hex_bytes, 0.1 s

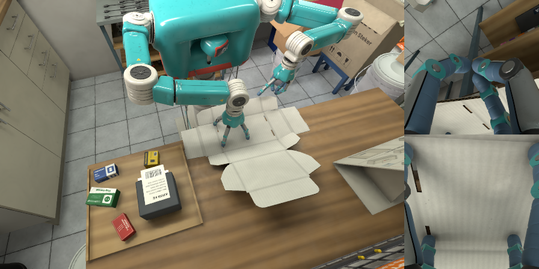R 95 675 436, 1 100 0, 88 -1 -48, 126, tips 0 -73 123, 71 0 124, 0 72 123, -73 0 123. L 300 644 622, -13 99 -6, 88 15 45, 91, tips 0 10 123, 11 0 123, 0 -94 110, -11 0 123. Base. Camera 1488, -3 85 53, 100 4 0

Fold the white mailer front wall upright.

8008008008008008000008008008008008008008008008008008008008048177827A580180F43B8008008008008008008007E27E2800800800800800800
